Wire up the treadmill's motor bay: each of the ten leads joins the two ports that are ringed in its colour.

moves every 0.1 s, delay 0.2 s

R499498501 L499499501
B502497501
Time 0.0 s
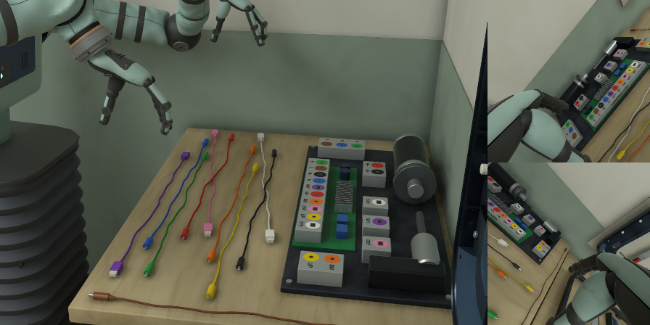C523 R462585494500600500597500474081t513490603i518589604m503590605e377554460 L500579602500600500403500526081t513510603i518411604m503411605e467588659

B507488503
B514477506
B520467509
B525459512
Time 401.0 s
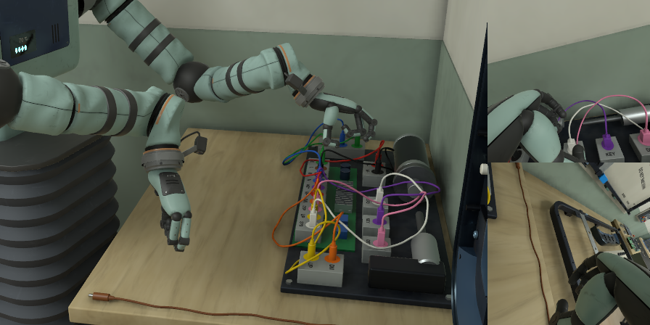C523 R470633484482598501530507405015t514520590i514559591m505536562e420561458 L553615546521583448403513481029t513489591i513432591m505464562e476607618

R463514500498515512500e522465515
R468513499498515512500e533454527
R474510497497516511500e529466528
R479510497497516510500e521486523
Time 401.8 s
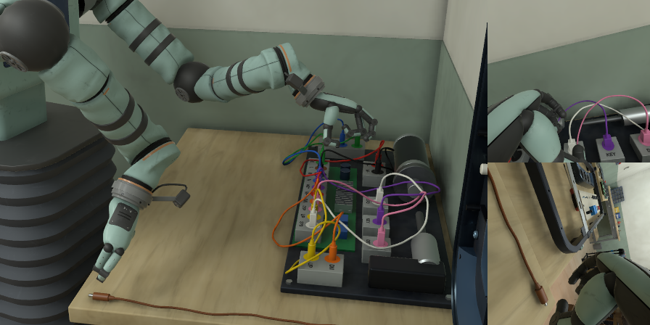C523 R447644482455589507485501401015t514520590i514559591m505536562e435548471 L554615546521583448403513481029t513489591i513432591m505464562e476607618

hold
hold
R499506500502499508500
R500513500503499516500
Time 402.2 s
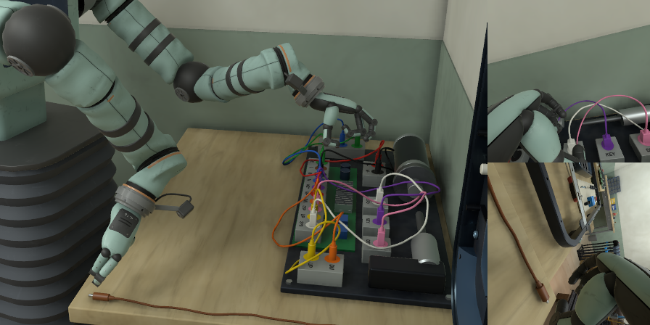C523 R447645482454588508482500402015t514520590i514559591m505536562e435548472 L553615546521583448403513481029t513489591i513432591m505464562e475606618

R500516500503499518500
R500515501503499516500
R499513501502499510500
R498512500
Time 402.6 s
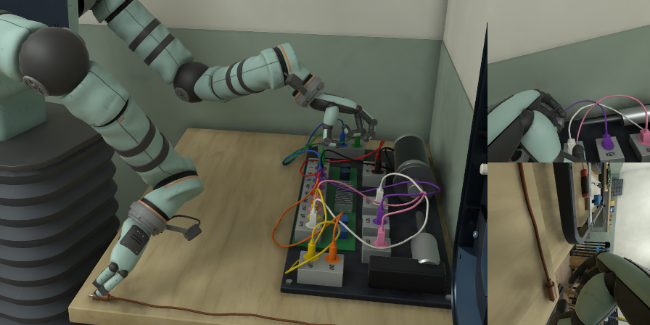C523 R447651482433574511483500401015t514520590i514559591m505536562e439560479 L554615546521583448403513481029t513489591i513432591m505464562e475606618

R498508500
R499505500
R499502500
hold
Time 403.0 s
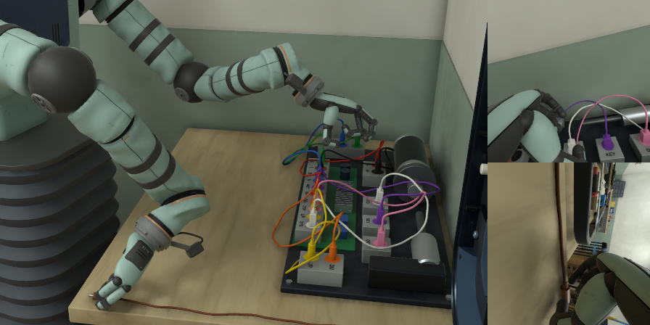C523 R446655482431571512484500401015t514520590i514559591m505536562e439564481 L553615546521583448403513481029t513489591i513432591m505464562e475606618

hold
R499498500t501504500i500495500
R499497500
Rt501504500
Ri500495500
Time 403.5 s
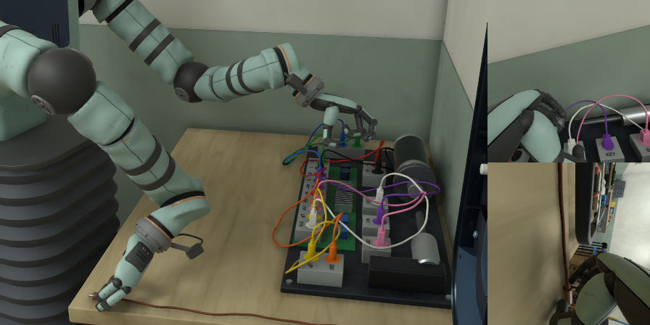C523 R446656482431572511484500401013t514521590i514557591m505536562e439564480 L554615546521583448403513481029t513489591i513432591m505464562e475606618

Rt500502500
Rt500502500i501495500
Rt500503500i501495500
Rt500503500i501495500
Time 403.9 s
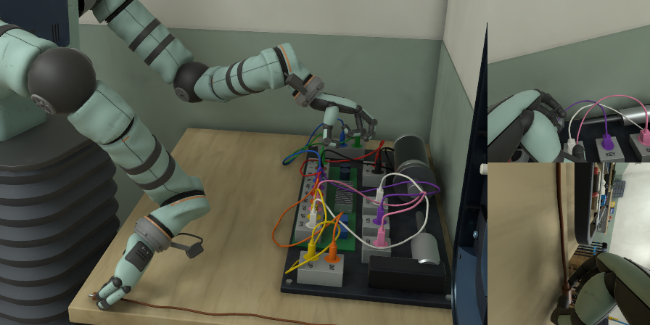C523 R446655482431572511484500401007t515525590i515552592m505536562e439564480 L554615546521583448403513481029t513489591i513432591m505464562e475606618

Rt500503500i500495500
Rt500502499i500497498
Rt501509495i502491494m500500498
Rt502516491i503486489m500500497
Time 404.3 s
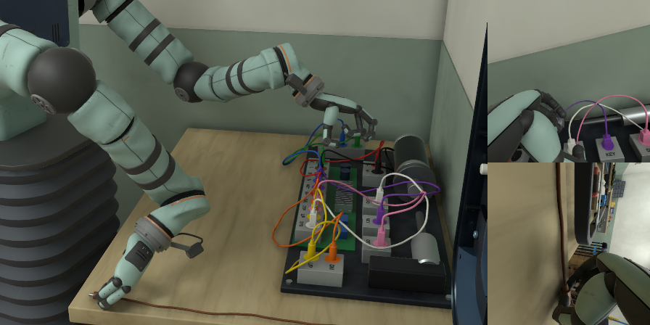C523 R446655482431572511484500401003t515527591i515548592m505536562e439564480 L554615546521583448403513481029t513489591i513432591m505464562e475606618

Rt502517490i503484489
R500499500t503518490i503482488m500500497
Rm500500497
R499499500t503519489
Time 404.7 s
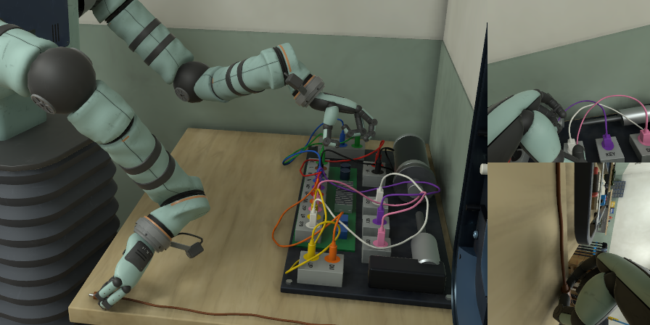C523 R446655482431572511484500401002t514527590i516548592m505537560e439564480 L553615546521583448403513481029t513489591i513432591m505464562e475606618

Rm500500497
hold
R498487500501499498500
R498466500502498495500m500500498
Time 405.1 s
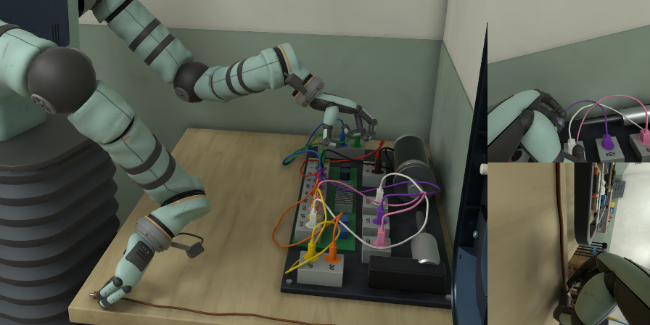C523 R447655482431572511484500401002t514527591i515547592m505537556e439564480 L554615546521583448403513481029t513489591i513432591m505464562e475606618

R498450500504496492500e490451478
R498445500505494490500e483449475
R498444501506493488500m500501499e478450477
R499444501506493488500e474452480 Le501499498
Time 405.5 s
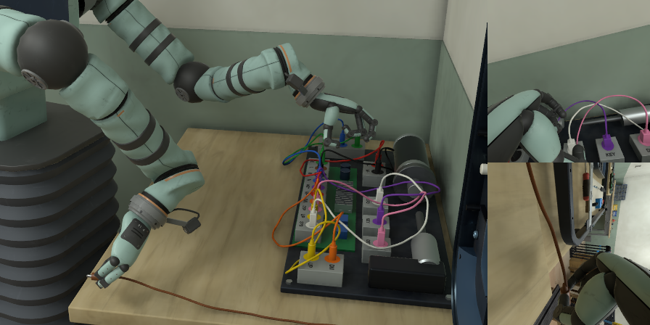C523 R447640482438578511489506401002t514527591i515547592m505537554e435545472 L554615546521583448403513481029t513489591i513432591m505464562e475606618

R499444501505493489500e471456483
R499445501505493490500
R500445501505494490500
R500445502505494490500
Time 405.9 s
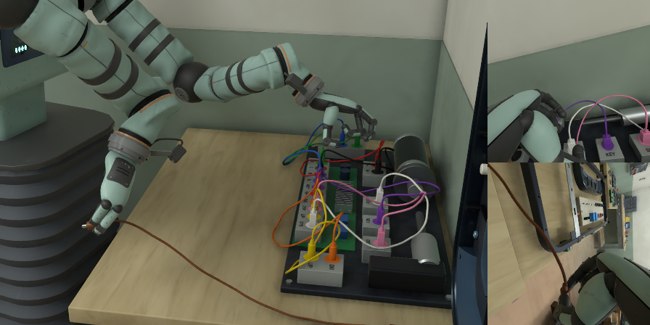C523 R447617482452587512502515401003t514527591i515547592m505538553e422525463 L553615546521583448403513481029t513489591i513432591m505464562e475606618

R500445503505493490500
R500445503505493489500e461478491
R501446503506493488500
R502446504506493488500
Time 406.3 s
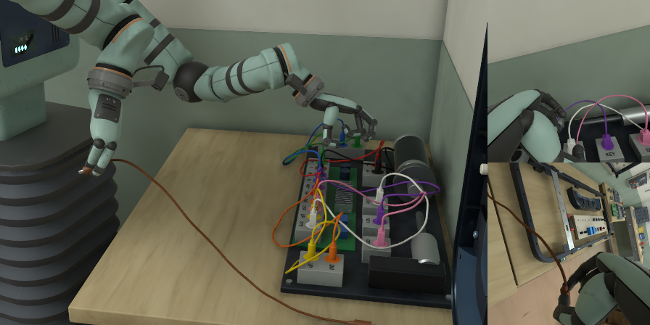C523 R448593483466593515515521403003t514527591i515547592m505538553e404511459 L553615546521583448403513481029t513489591i513432591m505464562e475606618

R503448506506492488500
R505452508507492487500
R506460509507492485500
R507469510507491485500
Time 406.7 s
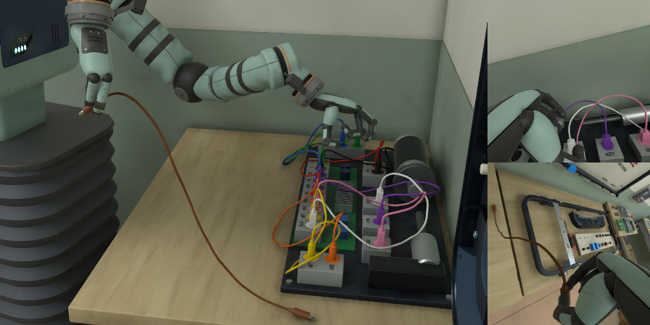C523 R450571485482596521531525408003t514527591i515547592m505538553e388506456 L553615546521583448403513481029t513489591i513432591m505464562e475606618

R510482514507492485500
R514496519506493485500
R519510525506493485500
R523523529506493485500
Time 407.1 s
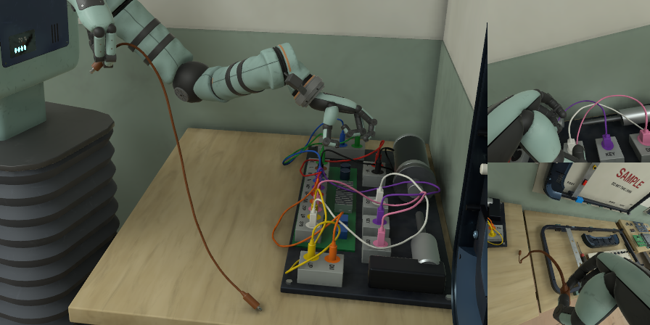C523 R454560491501596530548526416003t515527591i515547592m505538553e382508454 L553615546521583448403513481029t513489591i513432591m505464562e475606618

R524532530506494486500
R523536530505494487500
R522538529505495488500
R520539528505495488500
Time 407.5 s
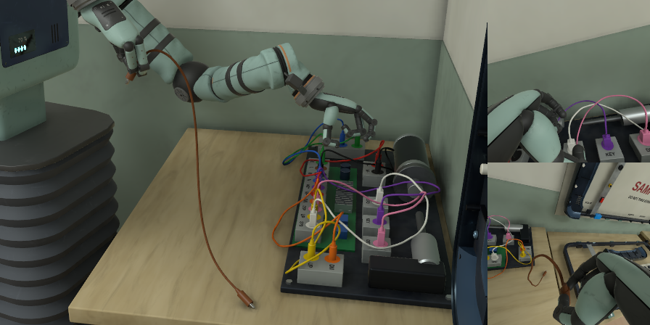C523 R465571503517591538561521423003t515527591i515547592m505538553e393514453 L553615546521583449403513481029t513489591i513432591m505464562e475606618

R520541528505495488500
R520541528505495488500
R519541526506495487500
R518542525506494486500e521569498
